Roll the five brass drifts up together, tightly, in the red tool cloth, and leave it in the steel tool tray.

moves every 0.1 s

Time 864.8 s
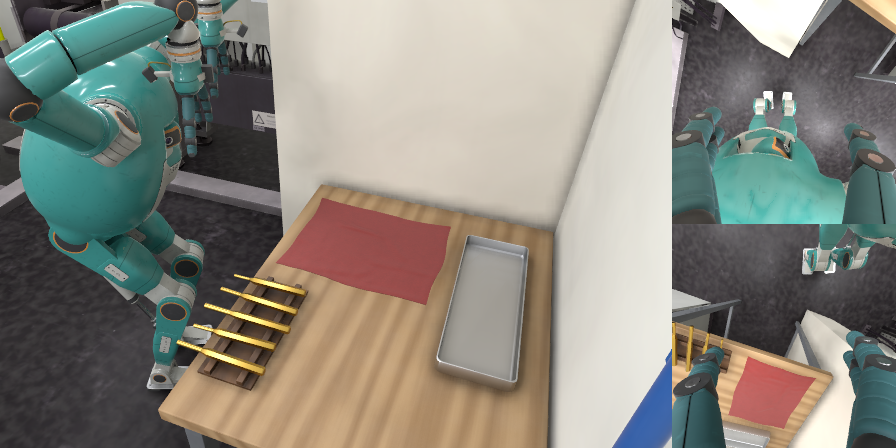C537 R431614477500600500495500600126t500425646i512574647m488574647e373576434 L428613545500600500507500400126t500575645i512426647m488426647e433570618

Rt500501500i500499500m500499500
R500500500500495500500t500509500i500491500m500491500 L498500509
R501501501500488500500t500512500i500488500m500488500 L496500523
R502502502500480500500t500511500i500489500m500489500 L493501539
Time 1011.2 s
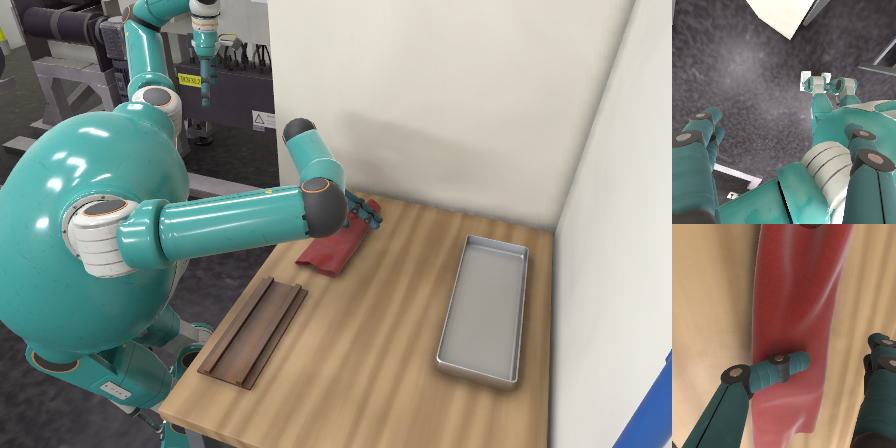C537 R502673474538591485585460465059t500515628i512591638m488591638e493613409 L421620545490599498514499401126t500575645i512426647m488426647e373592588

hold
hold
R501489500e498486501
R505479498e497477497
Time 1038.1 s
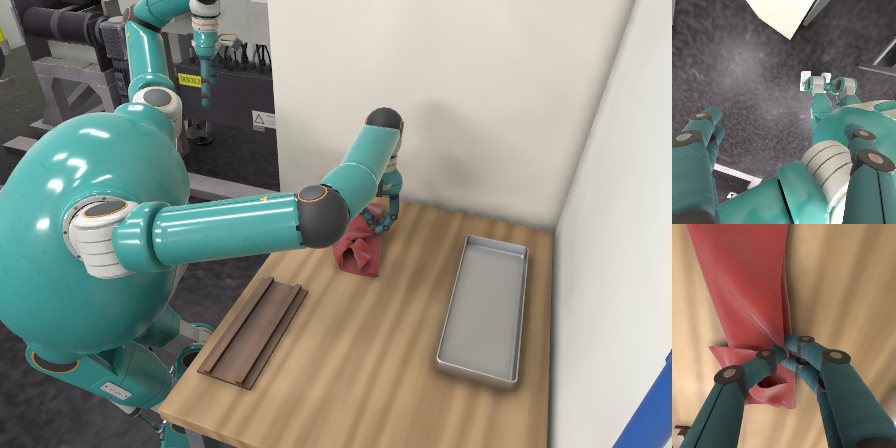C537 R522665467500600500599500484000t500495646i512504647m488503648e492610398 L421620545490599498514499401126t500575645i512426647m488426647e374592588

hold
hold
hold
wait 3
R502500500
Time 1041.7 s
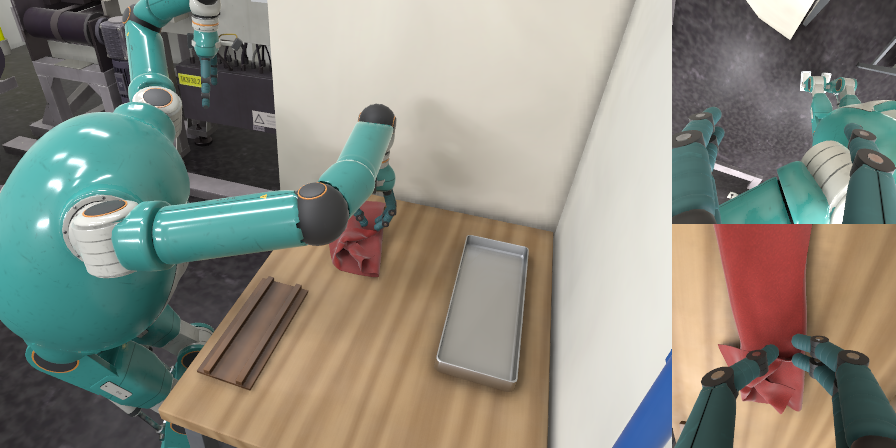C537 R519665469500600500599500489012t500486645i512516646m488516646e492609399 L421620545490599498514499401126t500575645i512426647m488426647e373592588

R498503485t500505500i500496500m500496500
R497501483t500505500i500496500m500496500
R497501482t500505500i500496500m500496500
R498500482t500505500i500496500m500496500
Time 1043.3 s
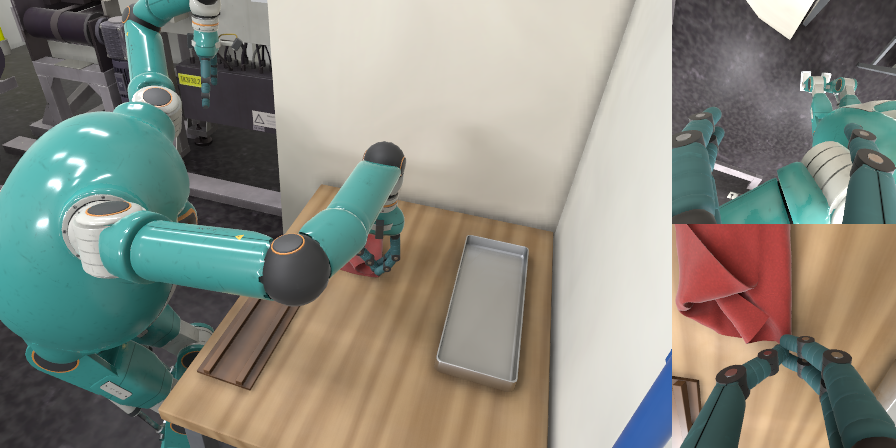C537 R520666435500600500599500489000t500496646i512504647m488504647e485610368 L421620545490599498514499401126t500575645i512426647m488426647e373592588

R505480490t500500499i500499500m500499500
R502476503t500502499m500498499
R497478518i500498499
R493485528
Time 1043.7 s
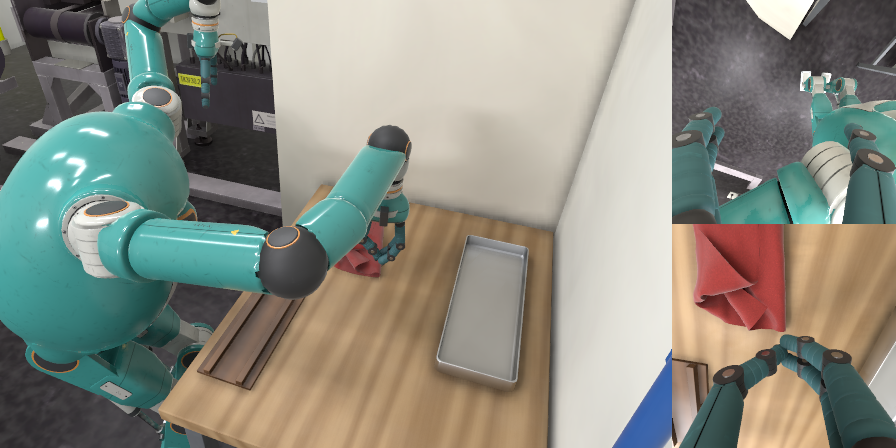C537 R521657436500600500599500489000t500495645i512504647m488504646e485606370 L421620545490599498514499401126t500575645i512426647m488426647e373592588

R491493533
R490497535e509496526
R491497534e507495527
R492498528e505496523
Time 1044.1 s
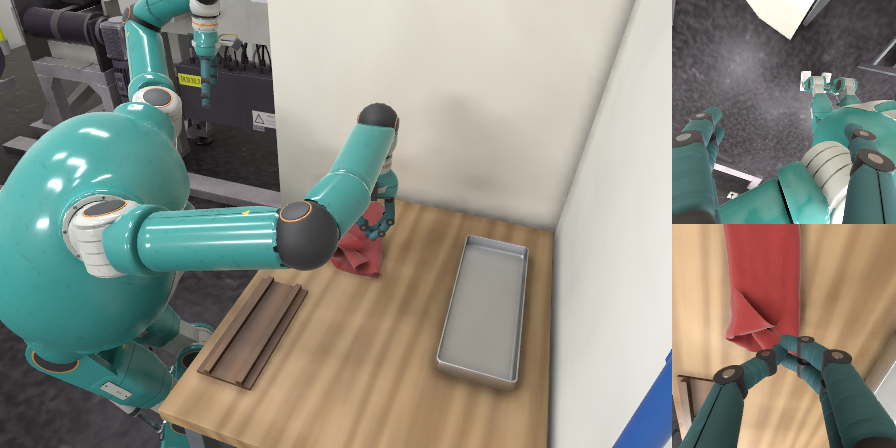C537 R517655451500600500599500489000t500495645i512504646m488504646e489604382 L421620545490599498514499401126t500575645i512426647m488426647e373592588

R494498522e504498518
R497499513e502499510
R499500504
hold
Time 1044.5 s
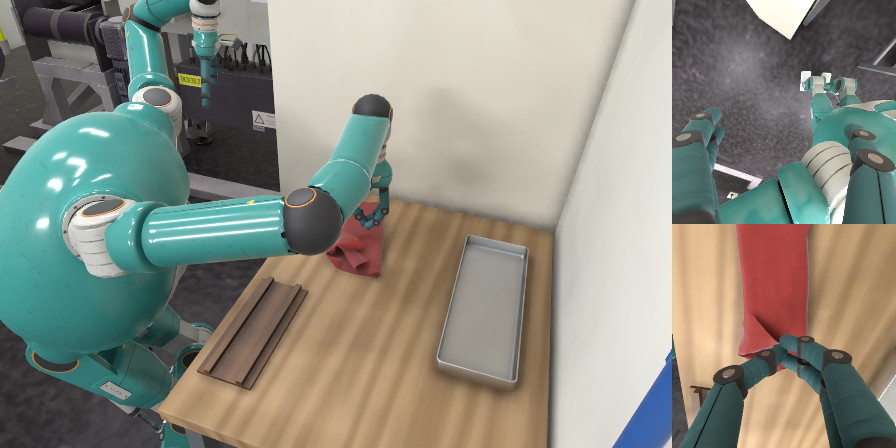C537 R515654457500600500599500489000t500495645i512504646m488504646e490603387 L421620545490599498514499401126t500575645i512426647m488426647e373592588

hold
hold
hold
hold
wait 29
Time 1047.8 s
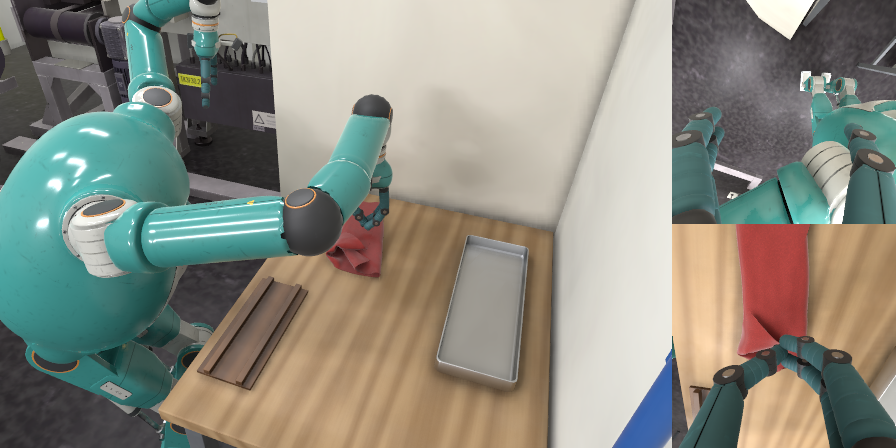C537 R515654457500600500599500489000t500495645i512504646m488504646e490603387 L421620545490599498514499401126t500575645i512426647m488426647e373592588

R498507507
R495514513
R493520514
R493522510
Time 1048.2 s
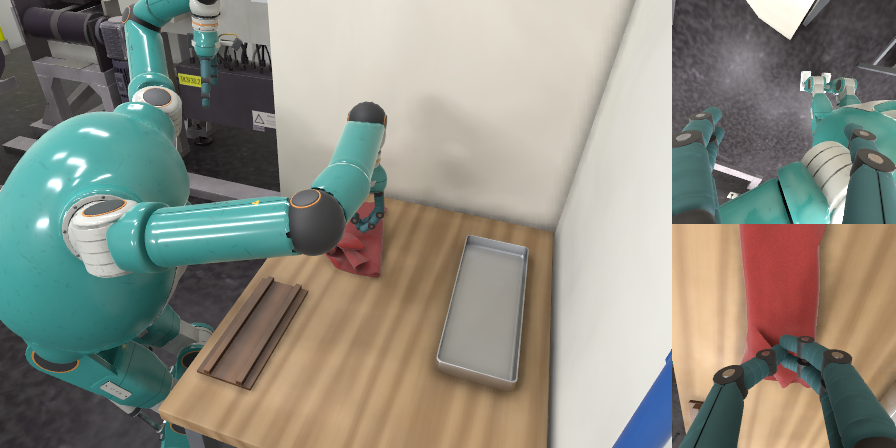C537 R513660461500600500599500489000t500495645i512504646m488504646e491606390 L421620545490599498514499401126t500575645i512426647m488426647e373592588

R495518500
R496512490
R497507484
R497504483t500511497i500495498m500494498
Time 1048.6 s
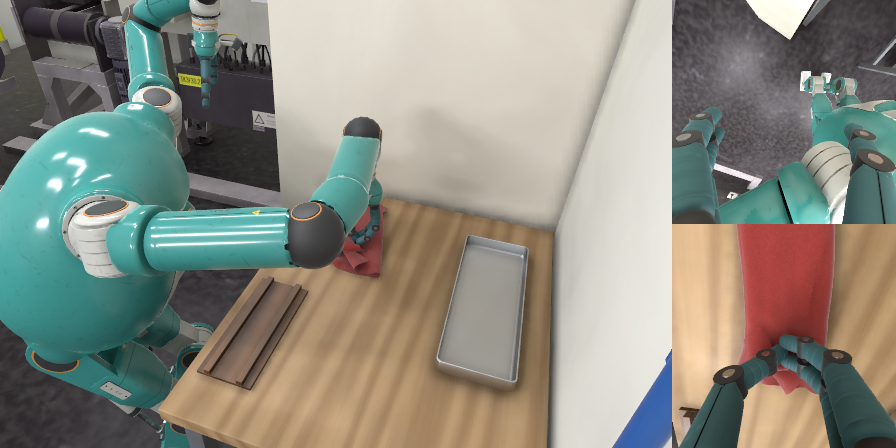C537 R511666457500600500599500489000t500495645i512504646m488504646e491609386 L421620545490599498514499401126t500575645i512426647m488426647e373592588

R497502482t500519491i500488494m500488494
R498501481t500526485i500482490m500482490
R499501480m500481490
R499502479
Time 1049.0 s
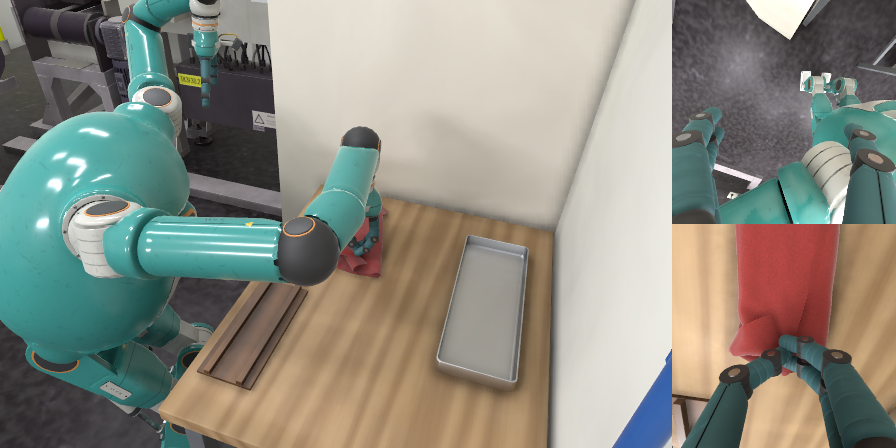C537 R510666449500600500599500489000t500501644i512503646m488503646e489609378 L421620545490599498514499401126t500575645i512426647m488426647e373592588

R500502479
R501501479i500482491
R501500479e492495482
R502501479
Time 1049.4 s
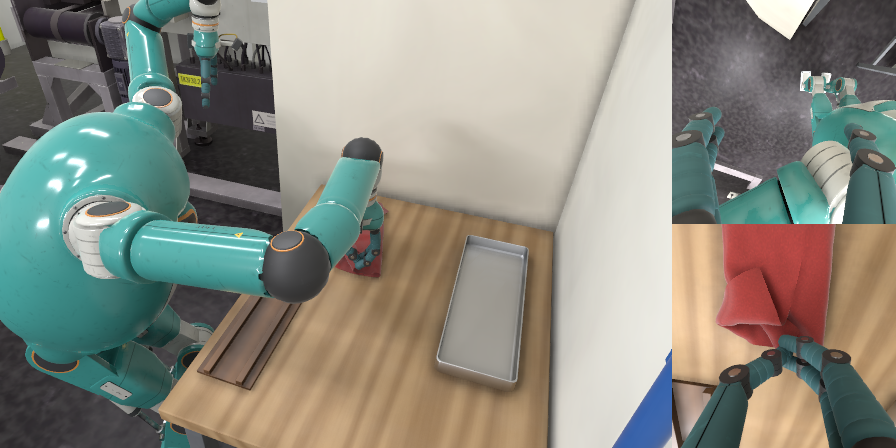C537 R511667440500600500599500489000t500501644i512503646m488502646e486609369 L421620545490599498514499401126t500575645i512426647m488426647e373592588

R502501479
R502500479
R503500479
R502498480
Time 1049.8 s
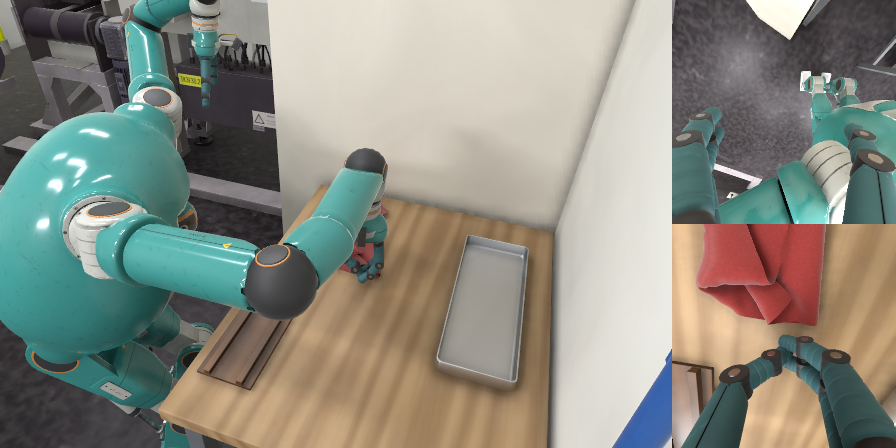C537 R512667430500600500599500489000t500501644i512502646m488502646e482608362 L421620545490599498514499401126t500575645i512426647m488426647e374592588

R502485485t500496502i500502501m500502501
R502473494t500493501
R503476513m500502501
R503486531i500501500m500501500
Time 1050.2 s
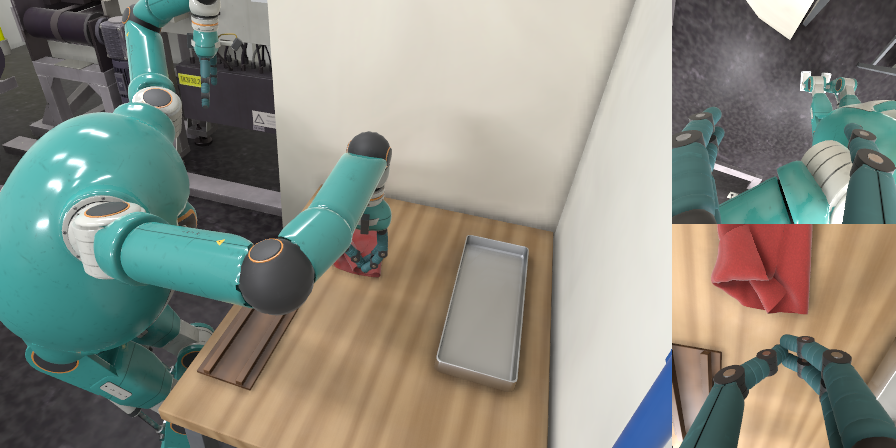C537 R513658431500600500599500489000t500495645i512504647m488504647e481605361 L421620545490599498514499401126t500575645i512426647m488426647e374592588

R502494540t500499500i500500499m500500499
R502498543t500501499i500499499m500499499e515496537
R502500542t500502499m500498499
R502500542t500502499i500498499
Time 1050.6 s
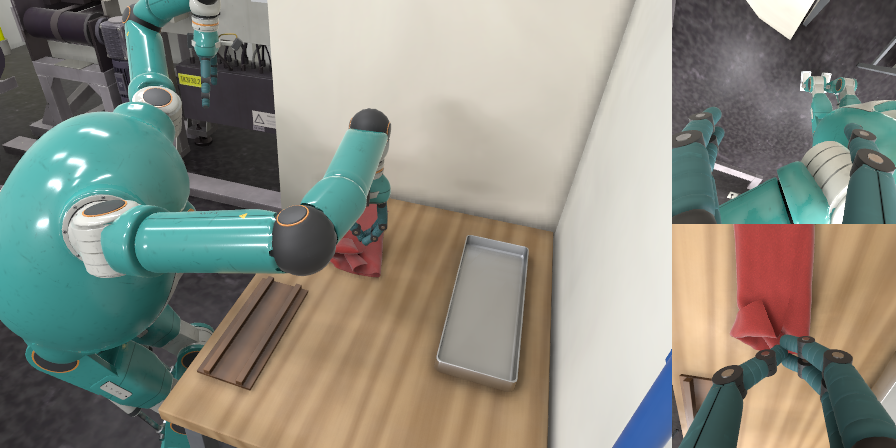C537 R514657450500600500599500489000t500495644i512504646m488504646e488604378 L421620545490599498514499401126t500575645i512426647m488426647e373592588

R502501542
R502500541
R501501533
R501501523
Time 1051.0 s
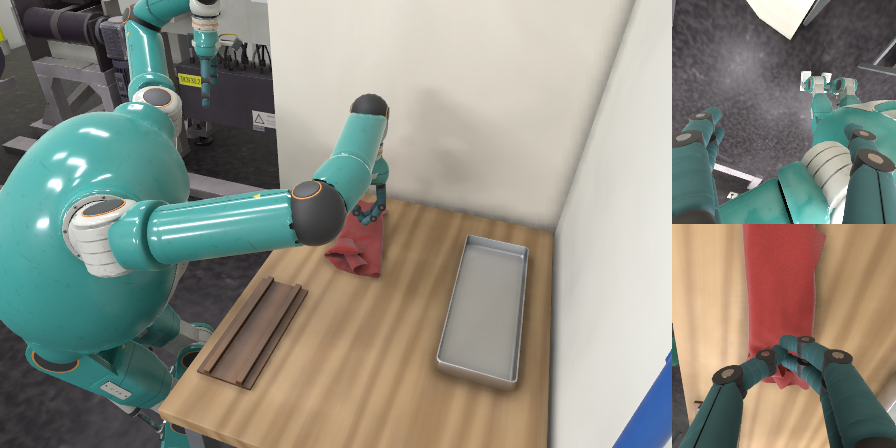C537 R514657466500600500599500489000t500495644i512504646m488504646e491605394 L421620545490599498514499401126t500575645i512426647m488426647e373592588

R501500512
R500500504
Ri500498500
hold
Rt500490501i500509500m500508500
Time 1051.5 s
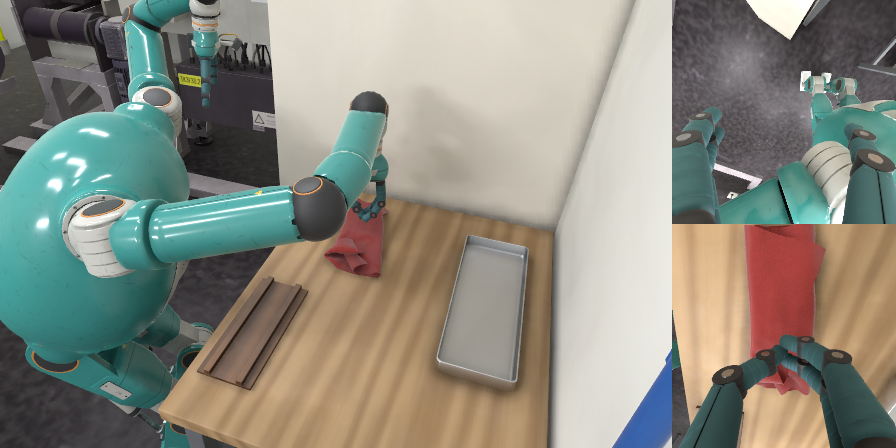C537 R515657468500600500599500489000t500495644i512504646m488504646e492605397 L421620545490599498514499401126t500575645i512426647m488426647e373592588

Rt500487500i500508499m500508499
Rt500478505i500513503m500514503
Rt500478505i500517505m500517505
Rt500478503i500517504m500517504
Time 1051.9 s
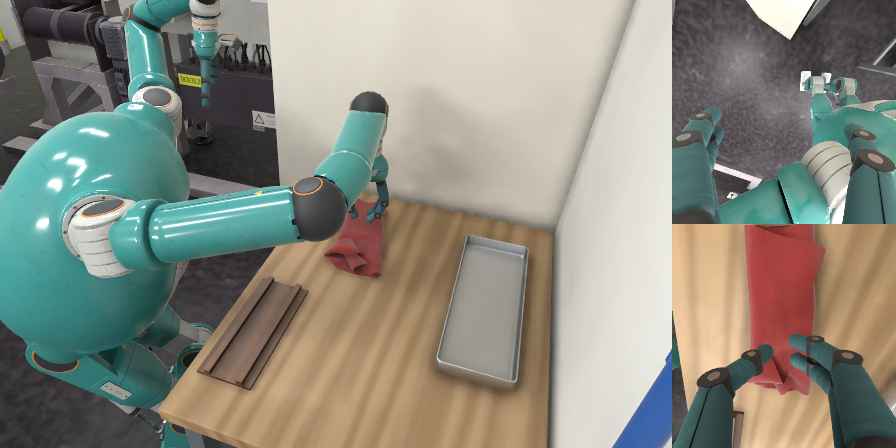C537 R515657468500600500599500489017t500480647i512513647m488514647e491605397 L421620545490599498514499401126t500575645i512426647m488426647e373592588

Rt500477501i500518503m500518503
Rt500477499i500518502m500518502
Rt500477498i500518501m500518501
Rt500478497i500516500m500516500
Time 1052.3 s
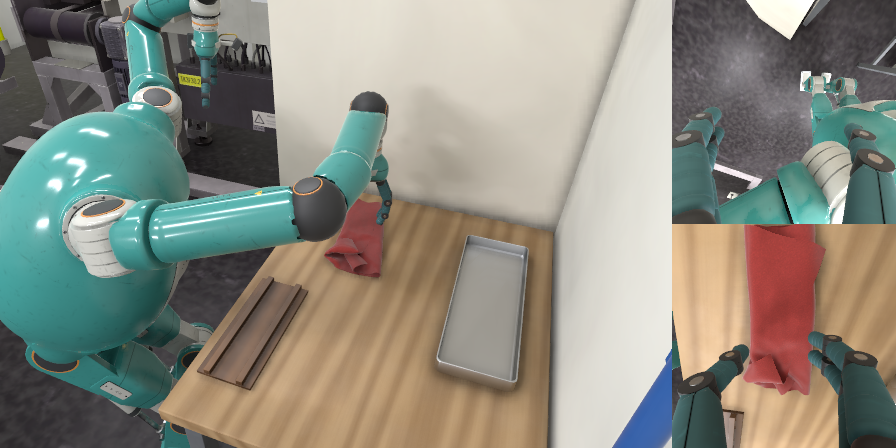C537 R515657468500600500599500489071t500449649i512537652m488537652e491605397 L421620545490599498514499401126t500575645i512426647m488426647e373592588

Rt500483497i500514499m500514499
Ri500513498m500513498
Ri500512497m500512497
Rt500498499i500511497m500511497
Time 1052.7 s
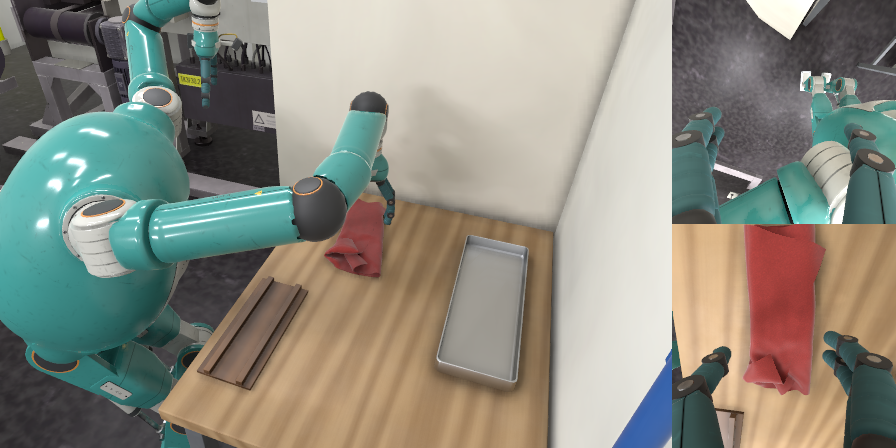C537 R515657468500600500599500489101t500433646i512551651m488551651e491605397 L421620545490599498514499401126t500575645i512426647m488426647e373592588

R500500501t500503499i500509496m500509496
R501504504500501500500t500504499
R501508507500502500500t500504500
R501511508500503500500
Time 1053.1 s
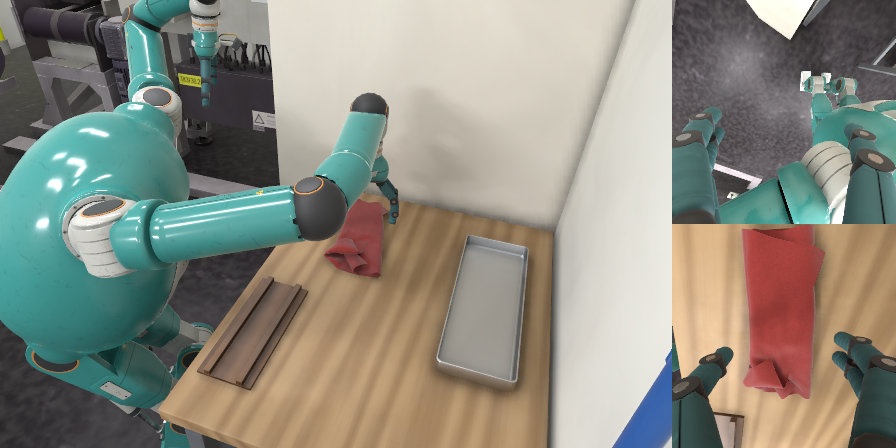C537 R515659470500600500599500488108t500436645i512561647m488561647e492606398 L421620545490599498514499401126t500575645i512426647m488426647e373592588

R501511508500503500500i500501500
R500512506500502500500
R500514505500501500500
R500515503
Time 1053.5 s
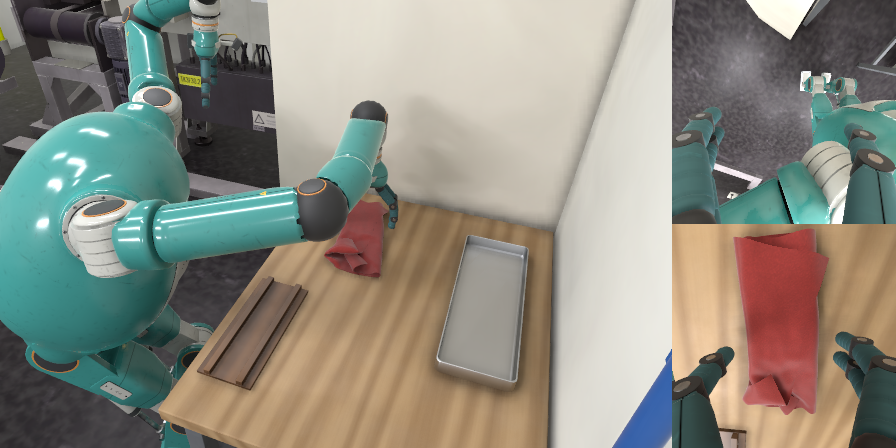C537 R515665473500600500599500485108t500437646i512562646m488562646e492609401 L421620545490599498514499401126t500575645i512426647m488426647e373592588

R500515501
R500514500
R500513500
R500508500
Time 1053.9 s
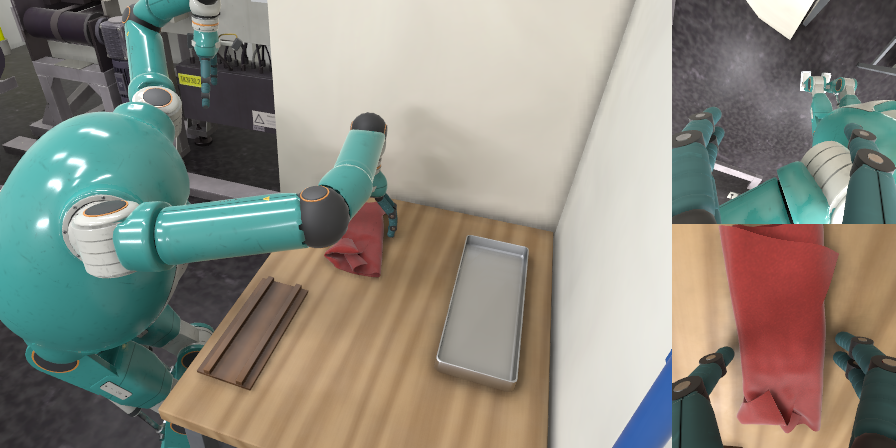C537 R515671473500600500599500484108t500437646i512562647m488562646e493612401 L421620545490599498514499401126t500575645i512426647m488426647e373592588

hold
hold
Rt500505500i500496500m500495500
Rt500512500i500488500m500487500
Rt500512500i500488500m500487500
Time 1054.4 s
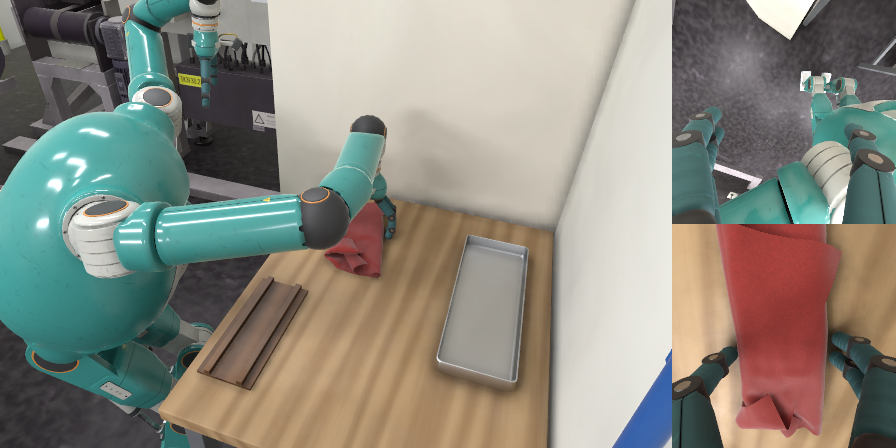C537 R515671473500600500599500484095t500443646i512556647m488555646e493612401 L421620545490599498514499401126t500575645i512426647m488426647e373592588

Rt500509500i500488500m500487500
Rt500505500i500488500m500487500
Rt500504500i500488500m500487500
Rt500505500i500489500m500494500
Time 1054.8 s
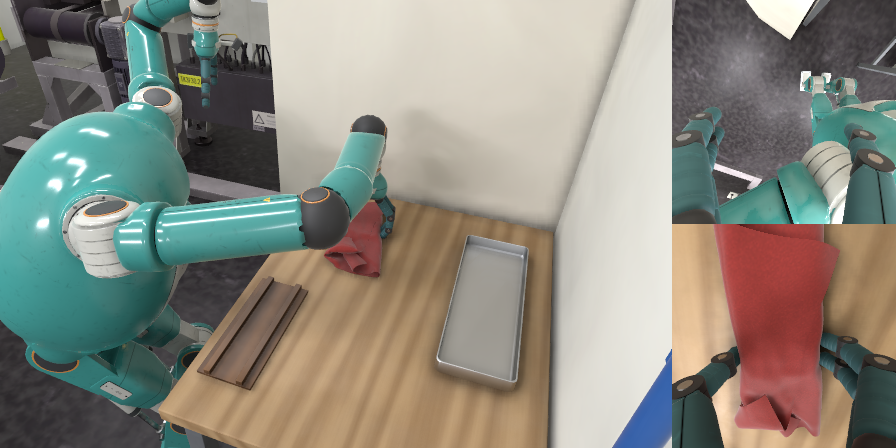C537 R515671473500600500599500484076t500450646i512543646m488543646e493612401 L421620545490599498514499401126t500575645i512426647m488426647e373592588

Rt500508500i500495500m500495500
Rt500510500i500495500m500495500
Rt500499500i500499500
Rt500501500m500499500
Rt500511500i500491500m500491500
Rt500523498i500483499m500483499
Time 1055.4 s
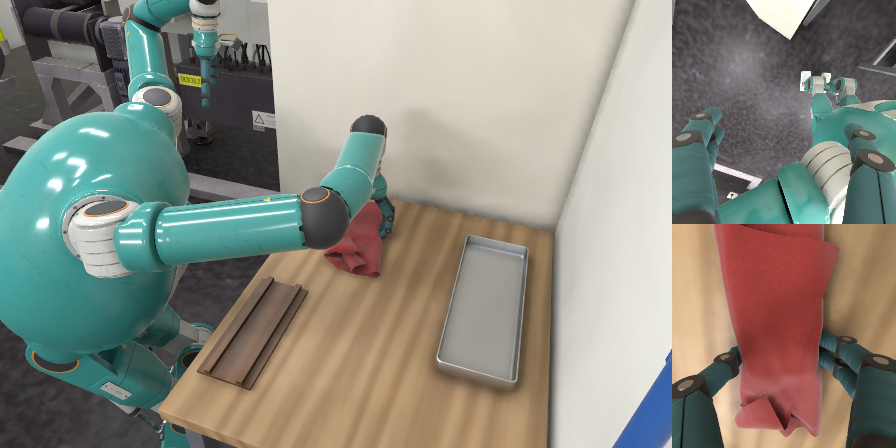C537 R515671473500600500599500484076t500450646i512544647m488544646e493612401 L421620545490599498514499401126t500575645i512426647m488426647e373592588

Rt500529496i500478497m500478497
hold
Rm500478497
Rt500528496i500478497
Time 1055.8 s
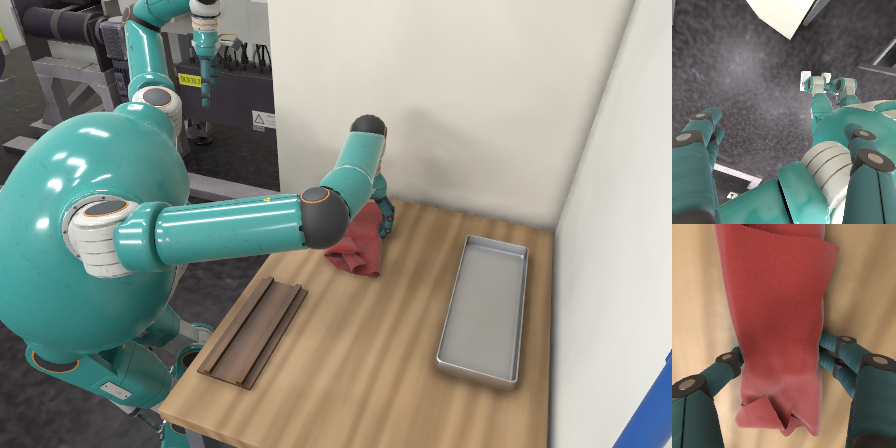C537 R515671473500600500599500484074t500453645i512543647m488543646e493612401 L421620545490599498514499401126t500575645i512426647m488426647e373592588

R500501500
hold
hold
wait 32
R500500500
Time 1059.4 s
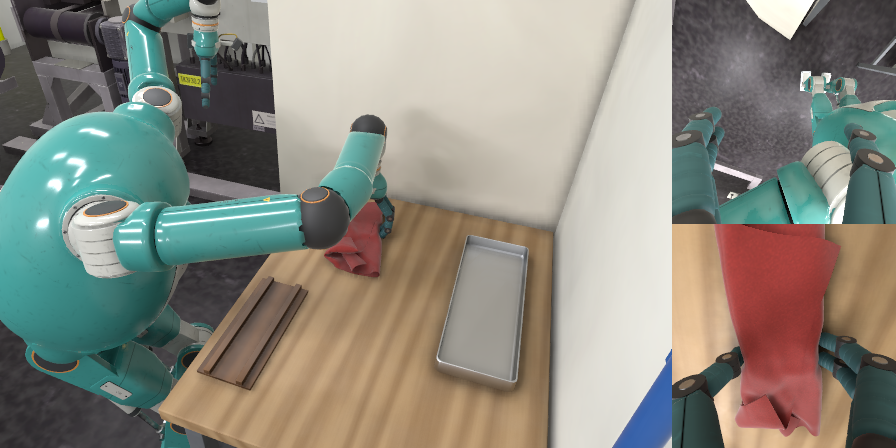C537 R515671473500600500599500484074t500453645i512543647m488543646e493612401 L421620545490599498514499401126t500575645i512426647m488426647e373592588

R500498500
R500497500
R500497500
R500498500m500477497
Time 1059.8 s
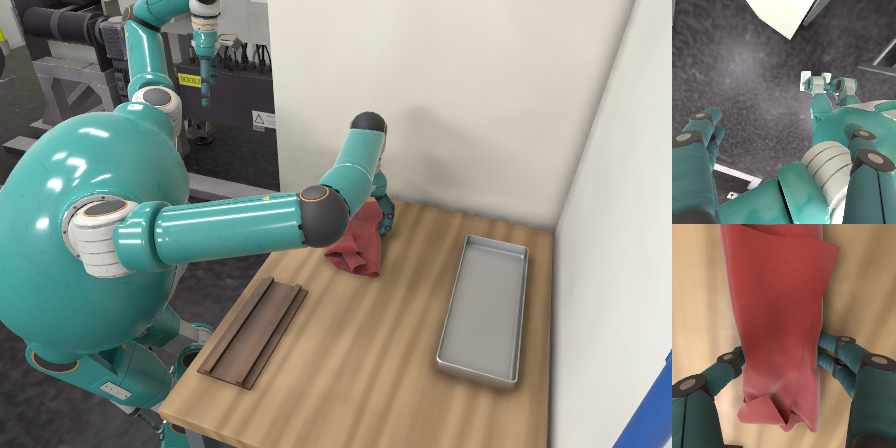C537 R515669473500600500599500485070t500455645i512541646m488542646e493611401 L421620545490599498514499401126t500575645i512426647m488426647e373592588

R500500500t500528495i500478497
Rt500523496i500481497m500480497
Rt500519498i500485498m500484498
Rt500514499i500488499m500487499
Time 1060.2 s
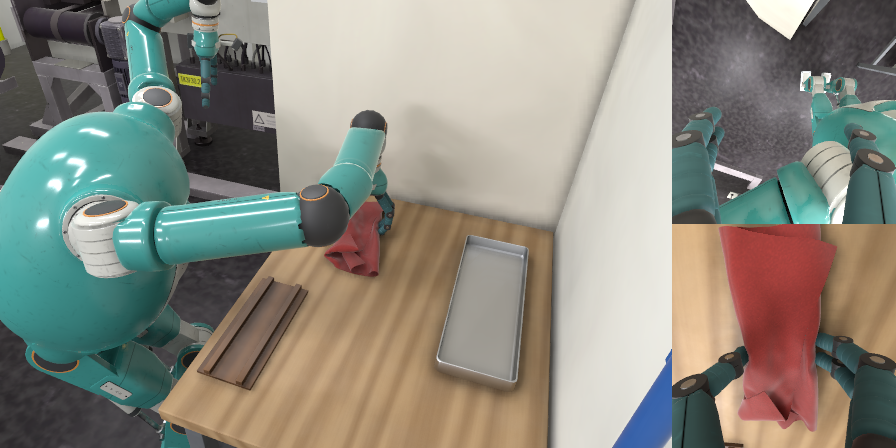C537 R515669473500600500599500484067t500456645i512540647m488541646e493611401 L421620545490599498514499401126t500575645i512426647m488426647e373592588

R500502500t500510499i500491499m500490499
Rt500506500i500494500m500493500
Rt500508500i500493500m500492500
Rt500510499i500492499m500491499
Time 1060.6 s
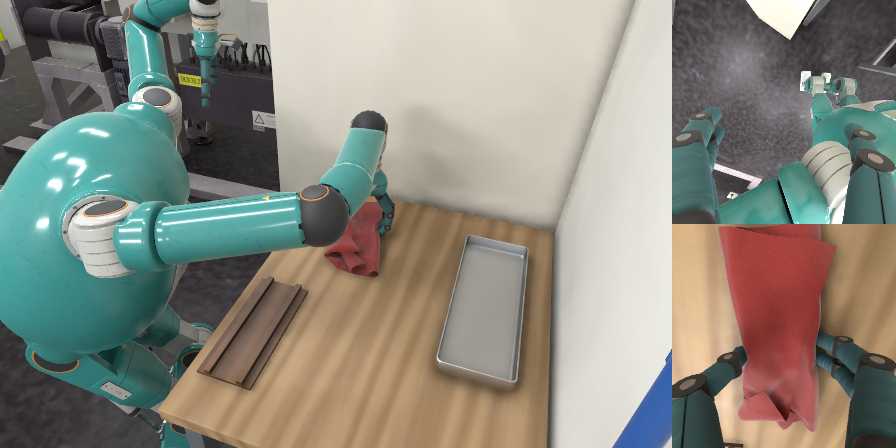C537 R515669473500600500599500484069t500455645i512540647m488541647e493611401 L421620545490599498514499401126t500575645i512426647m488426647e373592588

Rt500511499i500491499m500490499
Rt500512499i500490499m500489499
Rt500513499
Rt500511499i500492499m500491499
Rt500503500i500501500m500499500
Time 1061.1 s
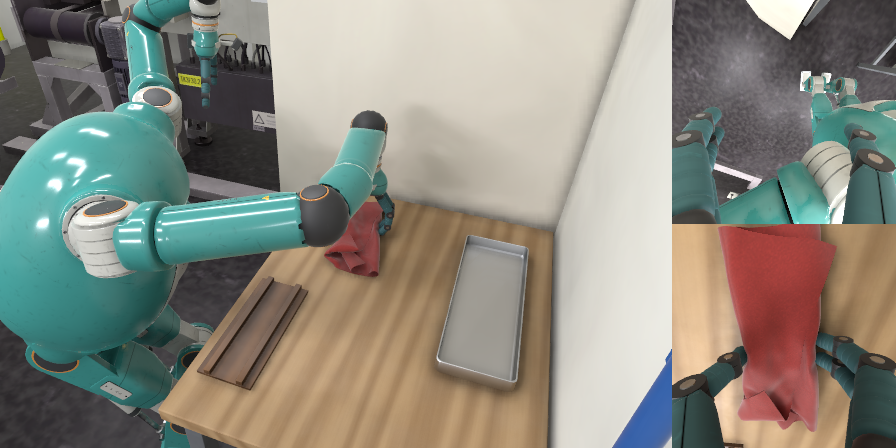C537 R515669473500600500599500484069t500455645i512540647m488541647e493611401 L421620545490599498514499401126t500575645i512426647m488426647e373592588

Rt500494500i500509500m500508500
Rt500491500i500512500m500511500
Rt500490500i500512499m500511500
Rt500494500i500507500m500506500
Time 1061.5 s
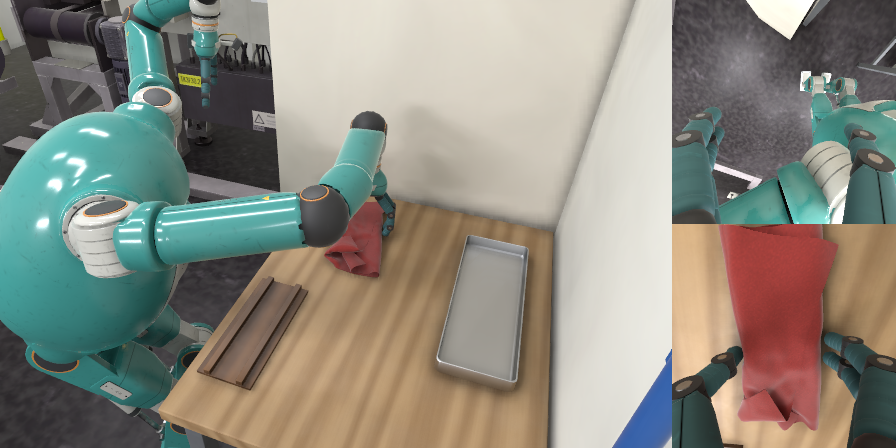C537 R515669473500600500599500484086t500447645i512551647m488551647e493611401 L421620545490599498514499401126t500575645i512426647m488426647e373592588

Rt500498500i500502500
hold
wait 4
R500501500
R500502500e500498501
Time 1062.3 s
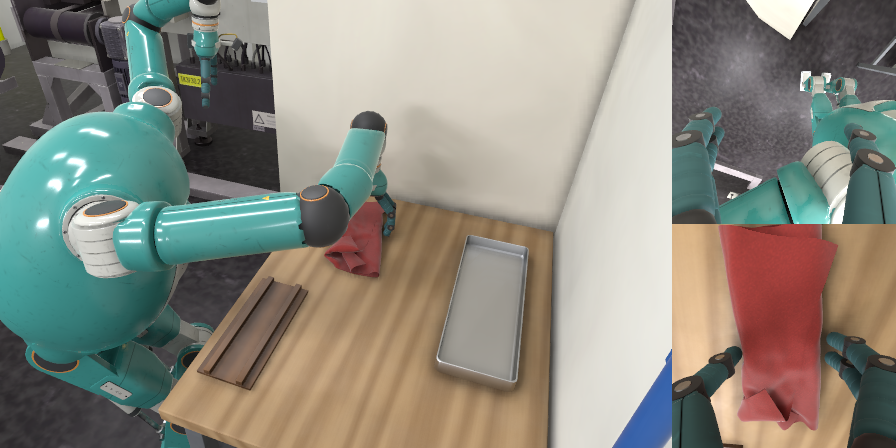C537 R515669473500600500599500484090t500446645i512553647m488553647e493611401 L421620545490599498514499401126t500575645i512426647m488426647e373592588

R500503500e500498501
R500504500
R500504500
R500504499
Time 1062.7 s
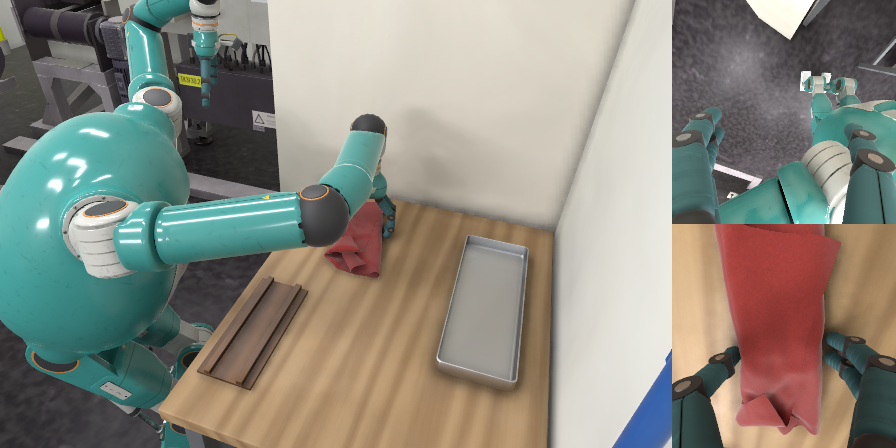C537 R515671473500600500599500484090t500446645i512553647m488553647e493611401 L421620545490599498514499401126t500575645i512426647m488426647e373592588

R500504500
R500504500
hold
R500504500
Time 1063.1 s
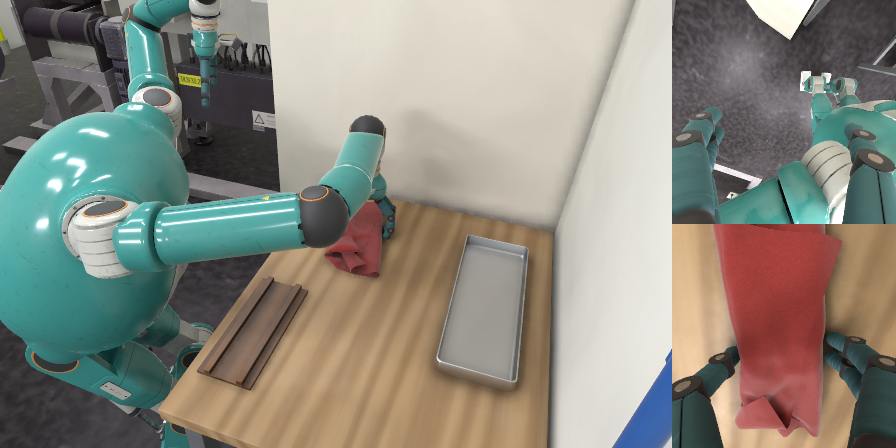C537 R515672473501600500599499484091t500446645i512553647m488553647e493612401 L421620545490599498514499401126t500575645i512426647m488426647e373592588

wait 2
Rt500510500i500492500m500492500
Rt500514500i500488500m500488500
hold
Ri500488500m500488500
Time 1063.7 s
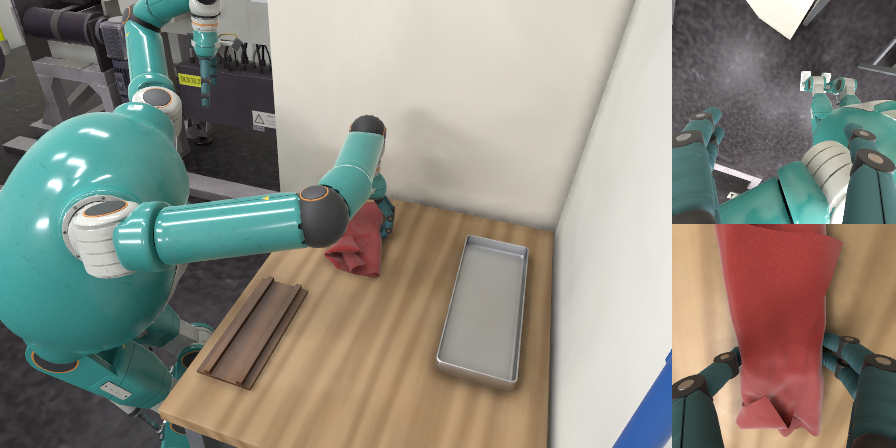C537 R515671473500600500599500484077t500453645i512546646m488546646e493612401 L421620545490599498514499401126t500575645i512426647m488426647e373592588

Rt500503500i500489500m500489500
Rt500505500i500492500m500492500
Rt500517499i500484499m500484499
Rt500528496i500477497m500477497
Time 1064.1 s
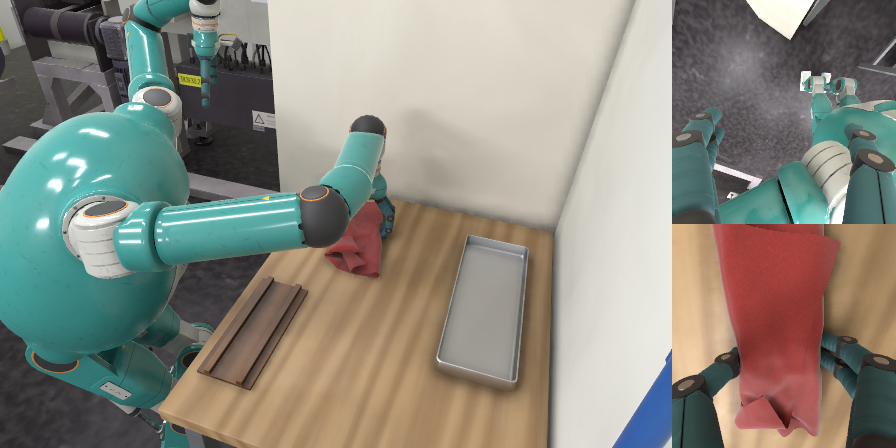C537 R515671473501600500599499484075t500452645i512543646m488544646e493612401 L421620545490599498514499401126t500575645i512426647m488426647e374592588

hold
Rt500528496i500477497m500477497
hold
hold
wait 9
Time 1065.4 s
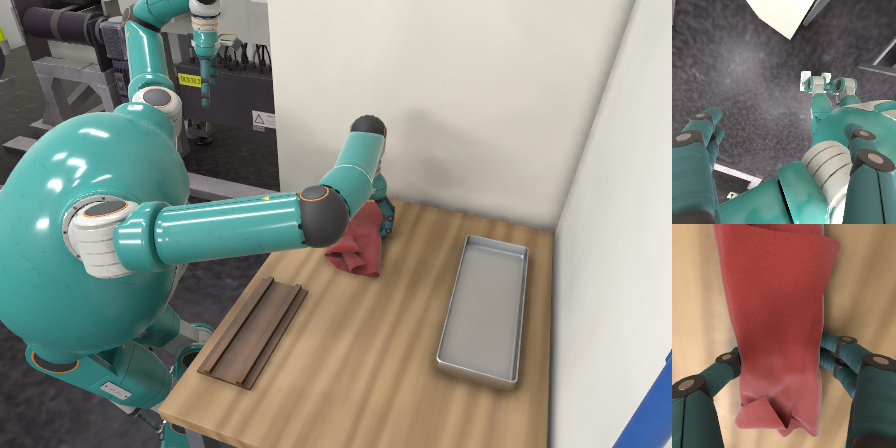C537 R515671473501600500599499484074t500453645i512543646m488544646e493612401 L421620545490599498514499401126t500575645i512426647m488426647e374592588

hold
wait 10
R499503500
R499501500
R499500500
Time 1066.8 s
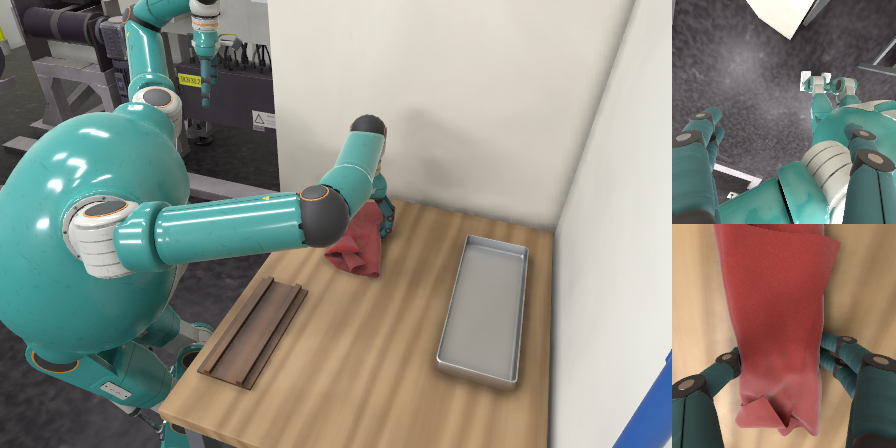C537 R515671473500600500599500484073t500453645i512543646m488544646e493611401 L421620545490599498514499401126t500575645i512426647m488426647e374592588

R500499500
hold
R499499500m500477497
R499500500
